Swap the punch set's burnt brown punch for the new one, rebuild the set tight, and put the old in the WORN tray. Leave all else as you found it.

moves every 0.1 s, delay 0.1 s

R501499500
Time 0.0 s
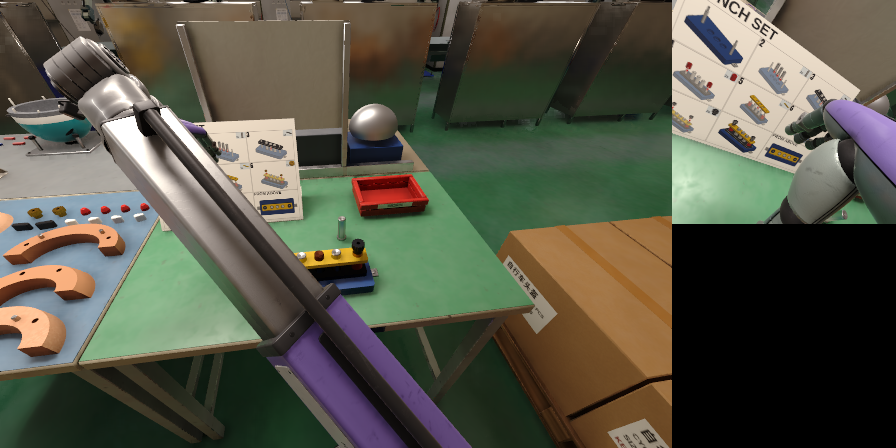C541 R423570372500600500517500599093t515490622i521603619m504605623r487605619l472601598e439533331

R501498499
R501496499e499497500
R501491499
R501487500e498489501
R501483500e499484500
R501479500e499480500
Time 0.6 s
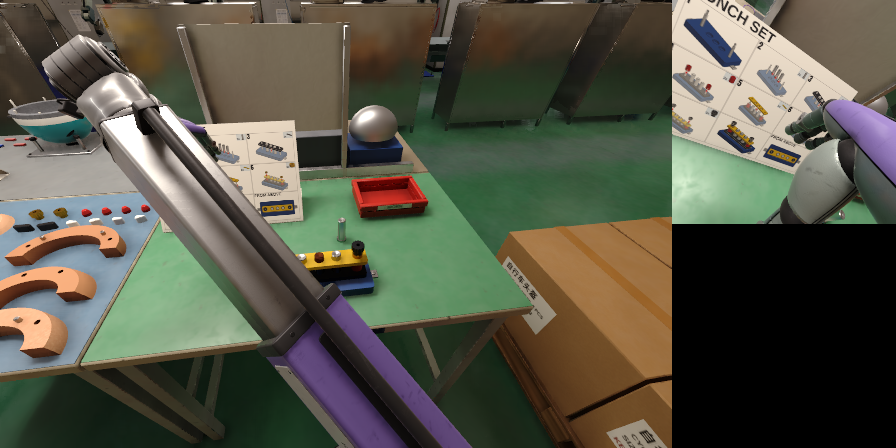C541 R423570372500600500517500599093t515490622i521603619m504605623r487605619l472601598e439533331

R501477499e499478500
R501472499e499474500
R501471500e498473500
R501472500e498474501
R501474500e499475500
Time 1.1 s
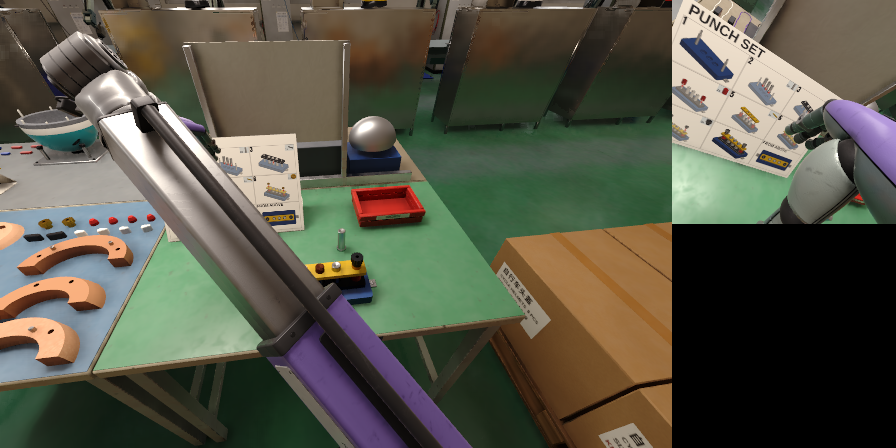C541 R423569372500600500517500599093t515490622i521603619m504605623r487605619l472601598e439532331

R501475499e499476499
R501477499e499478500
R501476500e499477500
R501476500e499477500
R501478500e498480501
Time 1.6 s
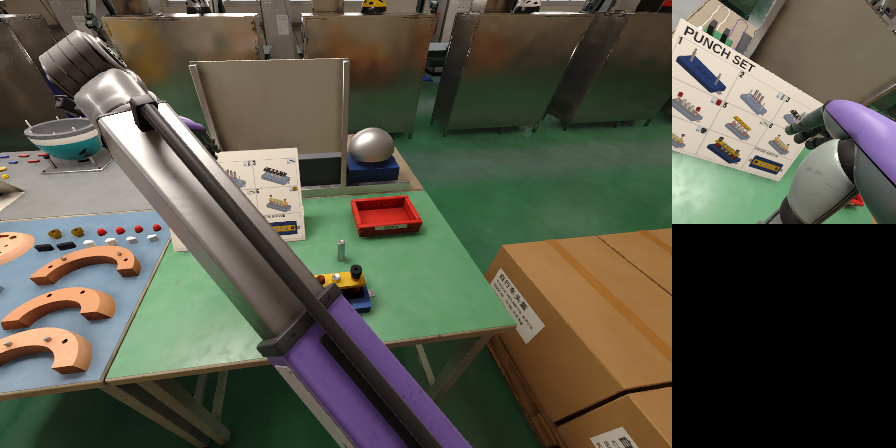C541 R423569372500600500517500599093t515490622i521603619m504605623r487605619l472601598e439532331

R501478499e499479500
R501475499e499476499
R501475499e499477501
R501476500e499477501
R501475500e499476501
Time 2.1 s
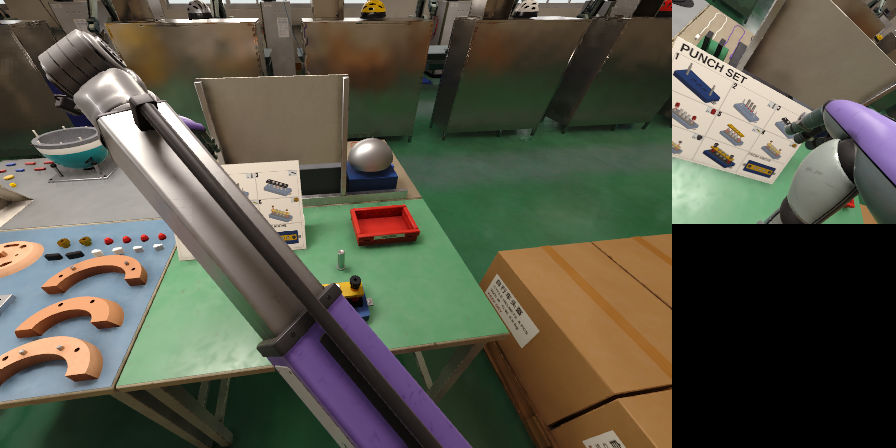C541 R423568372500600500517500599093t515490622i521603619m504605623r487605619l472601598e439531331

R501474500e499475500
R502476499e499477500
R502478499e499479500
R501476500e499477500
R501475500e498477501
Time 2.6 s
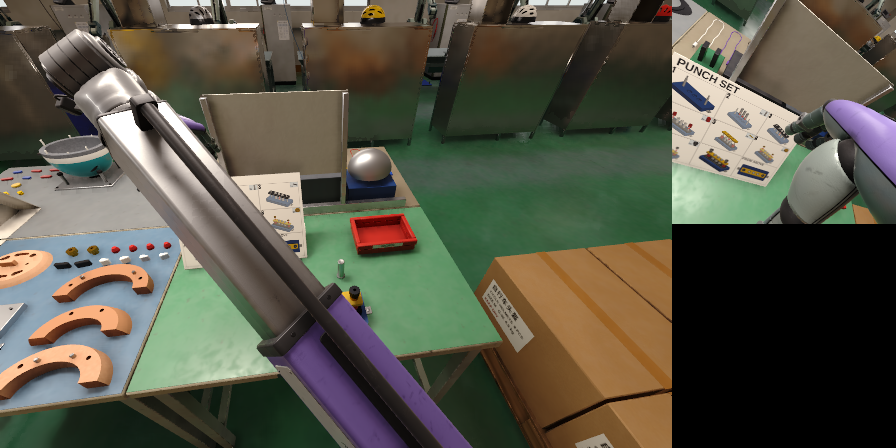C541 R424569372500600500517500599093t515490622i521603619m504605623r487605619l472601598e439532331

R501476500e499477501
R501476499e499477500
R501475499e499476500
R501474499e498476500
R501474500e499475501
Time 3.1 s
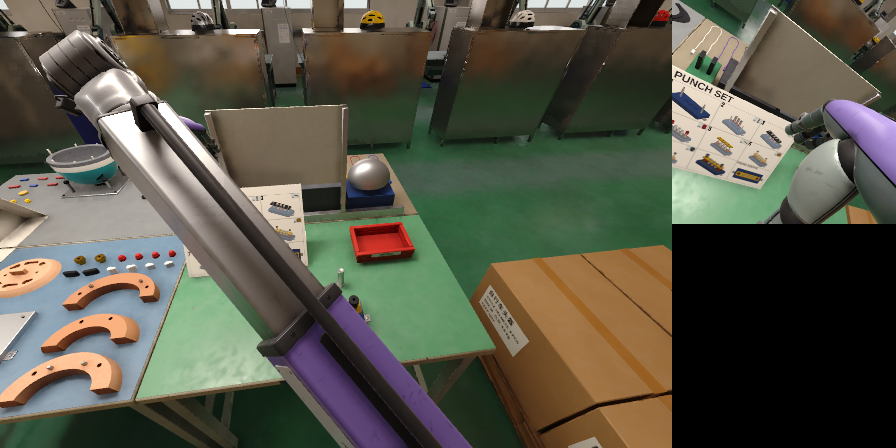C541 R423569372500600500517500599093t515490622i521603619m504605623r487605619l472601598e439532331

R501474500e499475501
R502474500e499475500
R502473499e499474500
R501472499e498474500
R501473499e498475500
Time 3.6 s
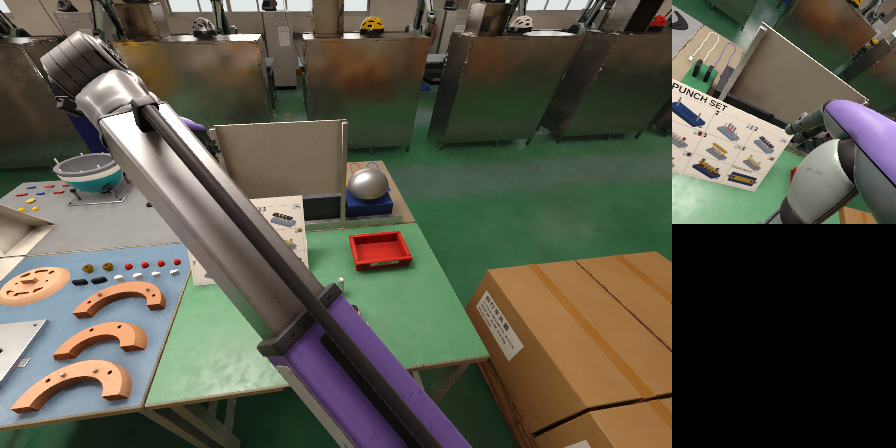C541 R424569372500600500517500599093t515490622i521603619m504605623r487605619l472601598e439531331

R501478500e498479500
R502479500e499480500
R501478500e499479501
R501478499e498479500
R501482499e498483499
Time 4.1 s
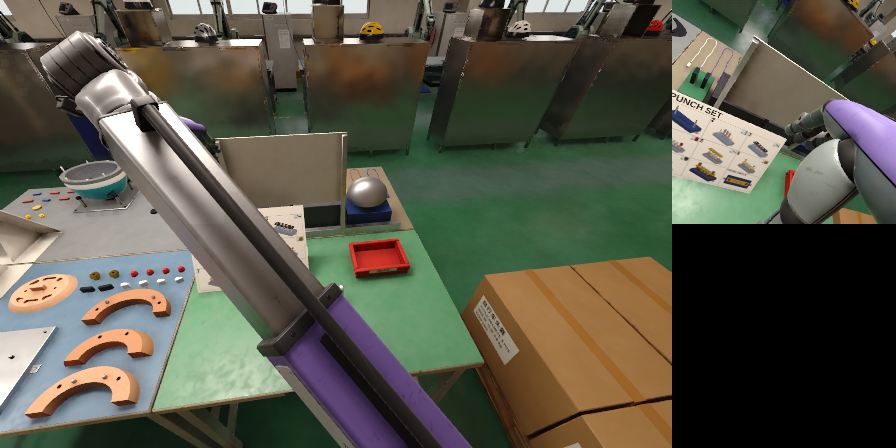C541 R423569372500600500517500599093t515490622i521603619m504605623r487605619l472601598e439532331

R502487499e499488500
R502491500
hold
hold
hold
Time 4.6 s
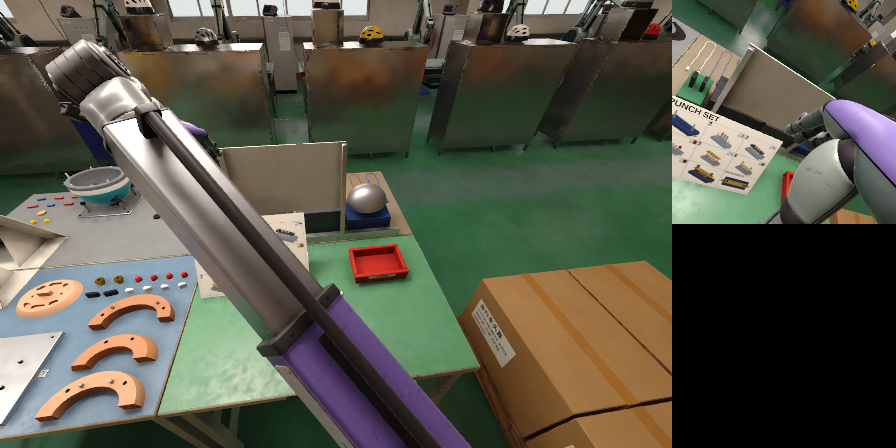C541 R423571372500600500517500599093t515490622i521603619m504605623r487605619l472601598e440534331

hold
hold
B493497505
B480491515
B466484526
B456478534
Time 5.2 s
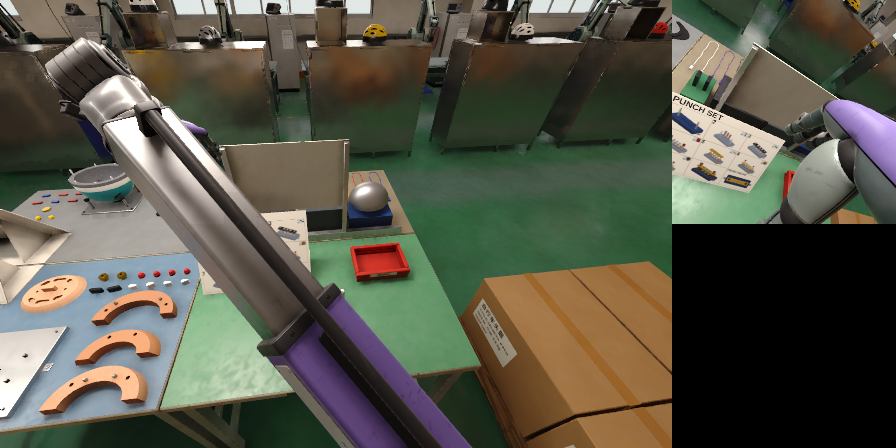C541 R424571372500600499517501599093t515490622i521603619m504605623r487605619l472602598e440533329

B451476538
B451476538
B457479534
B467484527
B480491517
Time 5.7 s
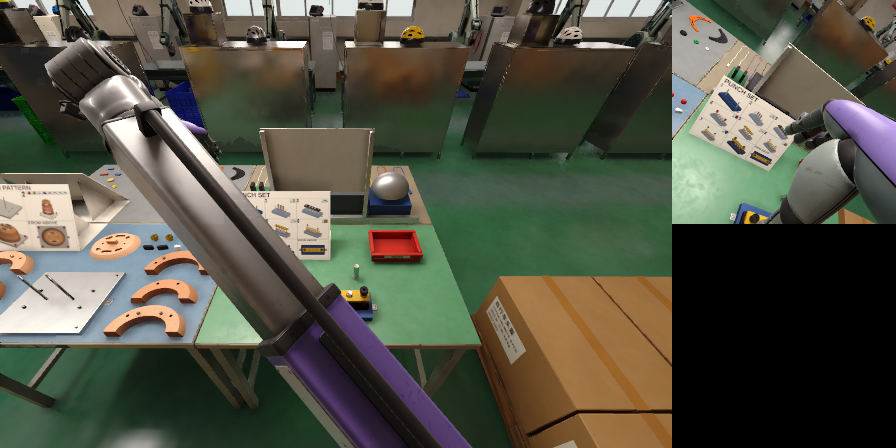C541 R424570372500600500517500599093t515490622i521603619m504605623r487605619l472602598e440533332

hold
hold
hold
hold
hold
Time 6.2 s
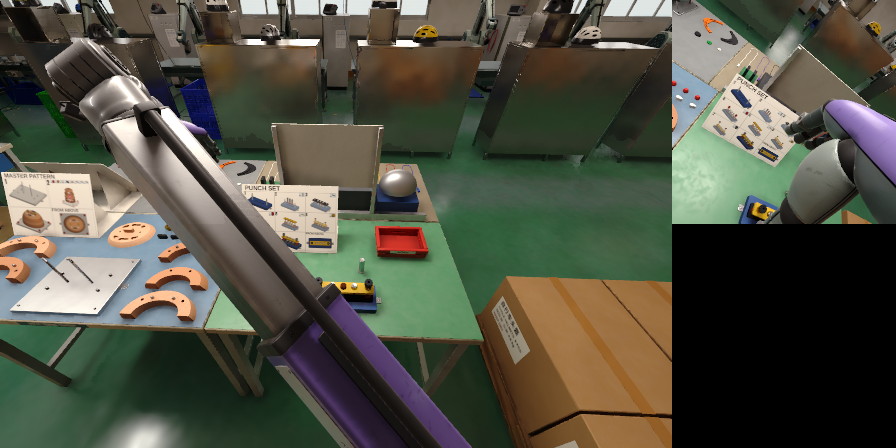C541 R423571372500600500517500599093t515490622i521603619m504605623r487605619l472602598e439533330

R501499499
hold
hold
R507508501t500503500i500497501m500497500r500497500l500498501
R512519503t500507500i500494502m500493500r500493500l500495503
R520534507t500510500i500491503m500490500r500490500l500493504
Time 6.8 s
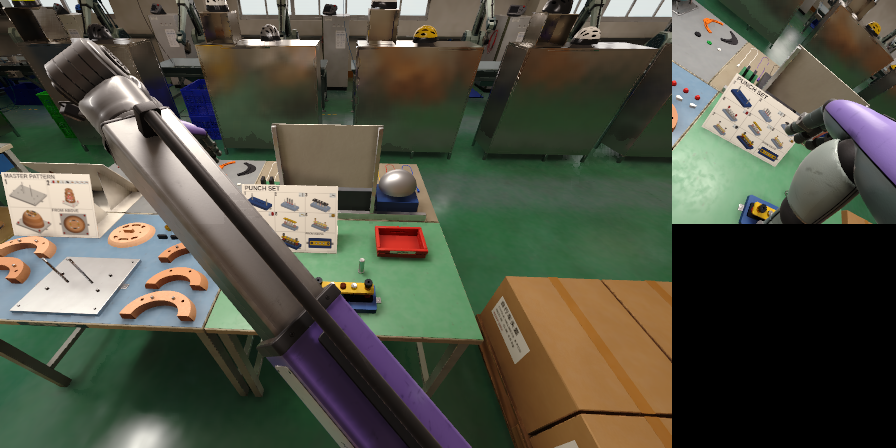C541 R425572373500600500517500599093t515492622i521602620m504603623r488604620l472600599e441536331

R525543509t500511500i500490503m500489500r500489500l500494503
R529549510t500511500i500490502m500489500r500490500l501493503
R530552510t500511500i500489501m500489500r500490500l501492503
R531554510t500510500i500489501m500489500r500489500l501491503
R530553510t500507500i500489500m500489500r500489500l500490503
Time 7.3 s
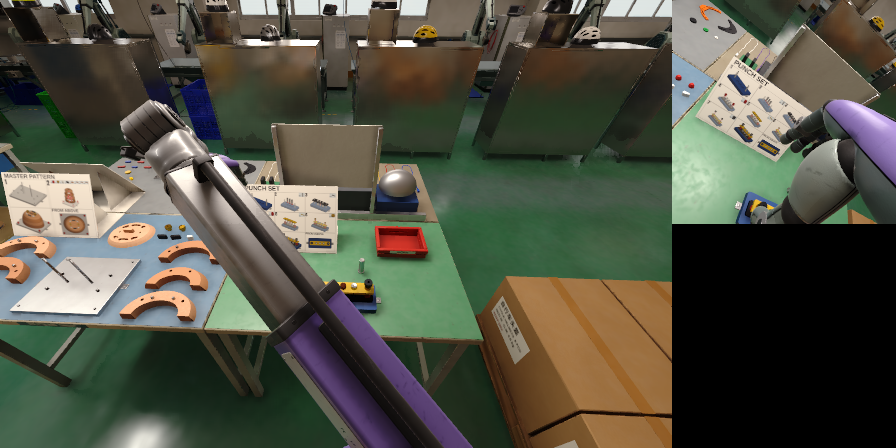C541 R436595377500600500517500599063t515508622i521586623m504586623r488587620l472589604e453558334

R530553510t500506500i500495500m500495500r500490500l500490502
R530554510t500505500i500497500m500495500r500496500l500497501
R530553510t500506500i500497500m500496500r500497500l500497501
R530553510t500501500i500495500l500498500
R530553511500503500500t502523494i499482498m500491498
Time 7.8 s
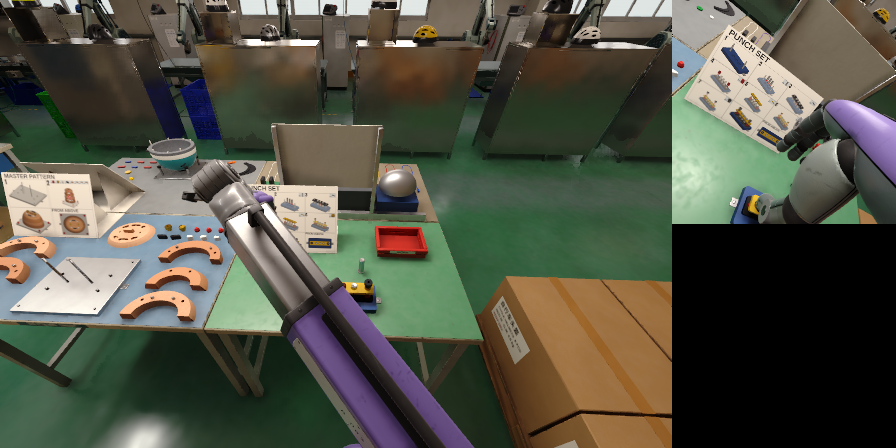C541 R449618382500600500517500599045t515517622i521578623m504577623r488577620l472580607e464576336

R530553511500509500500t500498500i500499500m500499500l500499500
R530553511500523500500t500498500m500501500
R531554511501537500500t499491502l501498501
R530553511501550500500l500499500
R530553511500558499500
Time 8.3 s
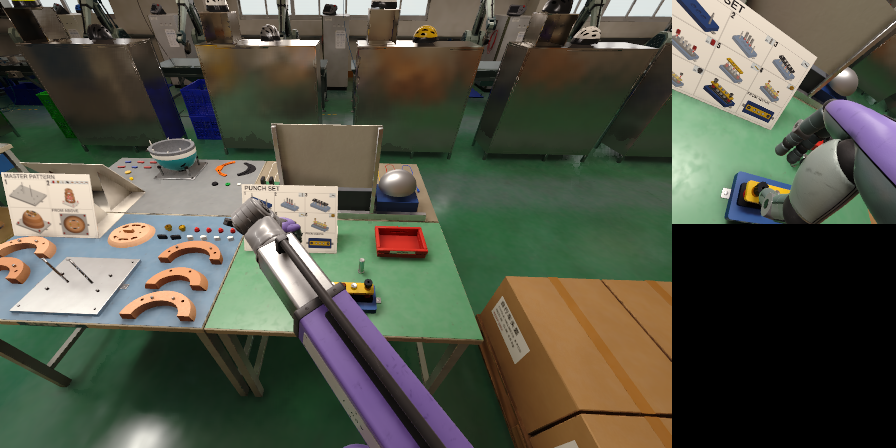C541 R464647388499600500549501587039t515520622i521574623m504574623r488576620l473577607e469603343

R530554511500563499500l500501500
R531554511500563499500
R531552511500562499500
R528548510499557499500
R523540508499545499500
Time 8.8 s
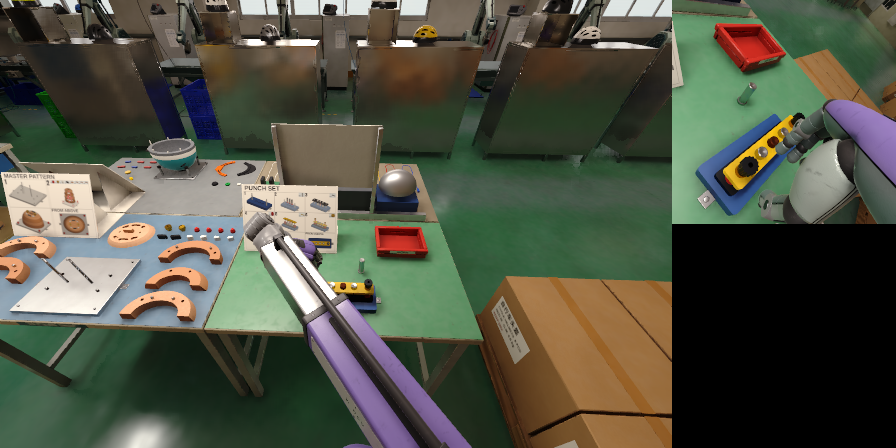C541 R478673393499600501600501507040t515520622i521575623m504575623r488576620l473577607e466624369

R517529506499531499500
R510515502499516500500
R504505501500506500500
R502500499500501500500
hold
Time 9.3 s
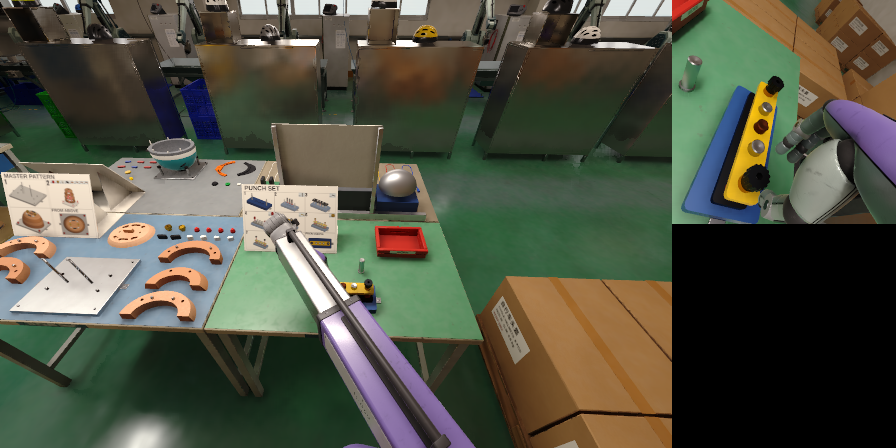C541 R484683395500600500595500470040t515520622i521575623m504575623r488576620l473577607e469631378

R501498499
hold
hold
R501498499
R501497498
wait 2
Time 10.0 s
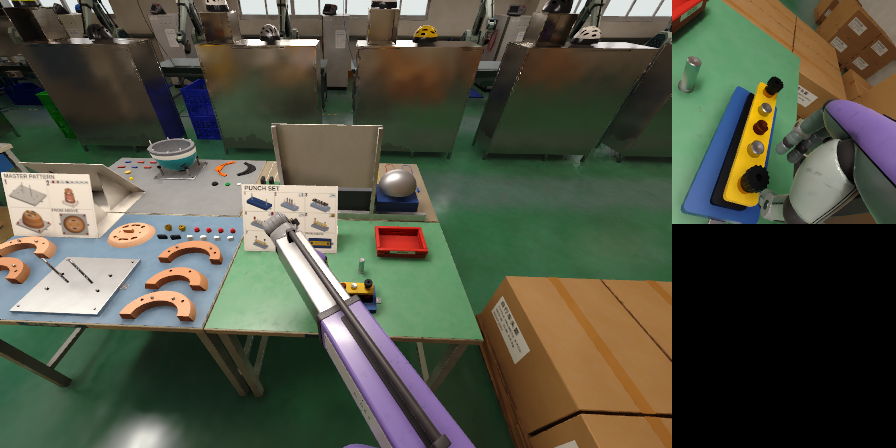C541 R484683395500600500595500470040t515520622i521575623m504575623r488576620l473577607e469631378

hold
R503509502500501500500
R504519504500502500500
R504525504500504500500
R503523502500505500500t500502500i500498500m500499500r500497500l500498500
